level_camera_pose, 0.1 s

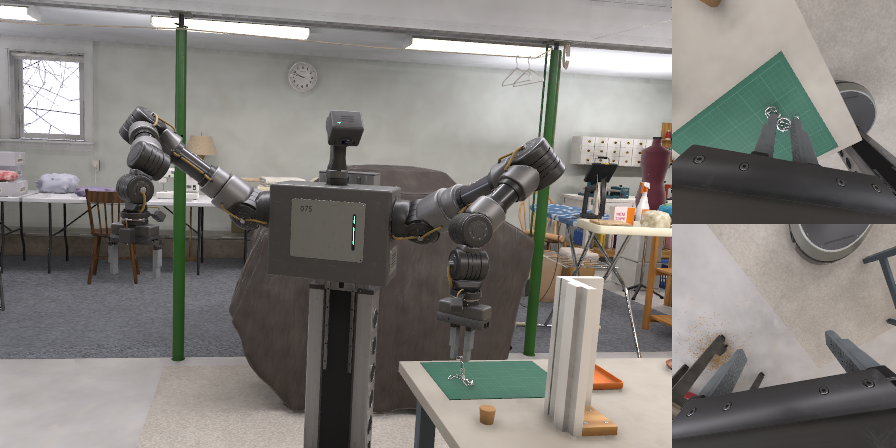R -492 341 1485, 0 100 0, 97 0 -26, 110. L 304 464 1317, -2 100 -2, -79 0 62, 20. Camera 534, 1 13 99, 100 -4 0
R377585621500600500597500474110 L576616579498600498421500562020

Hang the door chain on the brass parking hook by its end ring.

L577603579498600496411500546014
